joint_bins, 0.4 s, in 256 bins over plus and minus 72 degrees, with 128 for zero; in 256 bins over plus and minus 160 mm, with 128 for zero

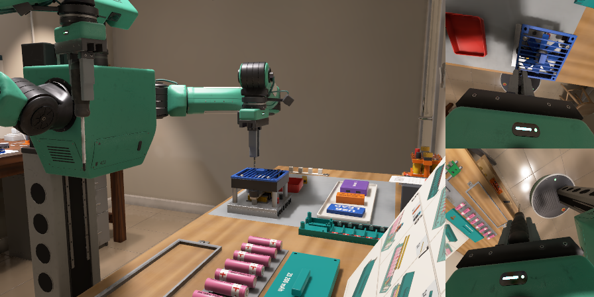R joints 155 71 -116 130 -51 106 -12, 333 -327 304, -1 0 -100, -95 32 1, 29. L joints 88 36 -77 114 94 -102 80, 501 116 138, 0 0 -100, 3 -100 0, 7. Torso joints 555. Base. Camera 877 -852 309, -43 89 -15, 90 44 -1

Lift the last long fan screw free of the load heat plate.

128 128 128 128 128 128 128 0 127 128 128 128 127 128 128 0 128 128 128 128
